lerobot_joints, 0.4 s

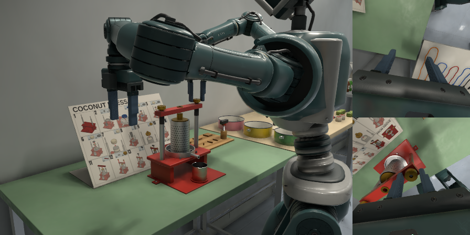R joints 129 41 -121 118 -66 74 110, 382 -161 277, 0 0 -100, -69 -72 0, 36. L joints 115 66 -101 113 -76 97 -64, 400 300 302, 0 0 -100, -94 35 0, 70. Torso joints 437. Base. Camera -38 929 485, 41 -88 -24, -91 -42 0
{"right_j1.pos": 128.8, "right_j2.pos": 41.0, "right_j3.pos": -121.0, "right_j4.pos": 118.2, "right_j5.pos": -65.7, "right_j6.pos": 74.5, "right_j7.pos": 109.9, "right_grip.pos": 33, "left_j1.pos": 115.1, "left_j2.pos": 66.0, "left_j3.pos": -101.2, "left_j4.pos": 113.1, "left_j5.pos": -76.2, "left_j6.pos": 96.7, "left_j7.pos": -63.7, "left_grip.pos": 63, "t1.pos": 436.9, "forward.pos": 0.0, "left.pos": 0.0, "turn_left.pos": 0.0}

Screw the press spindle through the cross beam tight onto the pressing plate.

{"right_j1.pos": 131.5, "right_j2.pos": 51.9, "right_j3.pos": -120.8, "right_j4.pos": 118.5, "right_j5.pos": -66.6, "right_j6.pos": 82.1, "right_j7.pos": 93.3, "right_grip.pos": 33, "left_j1.pos": 115.1, "left_j2.pos": 65.9, "left_j3.pos": -101.2, "left_j4.pos": 113.1, "left_j5.pos": -76.2, "left_j6.pos": 96.7, "left_j7.pos": -63.7, "left_grip.pos": 63, "t1.pos": 436.8, "forward.pos": -0.1, "left.pos": 0.1, "turn_left.pos": 0.0}
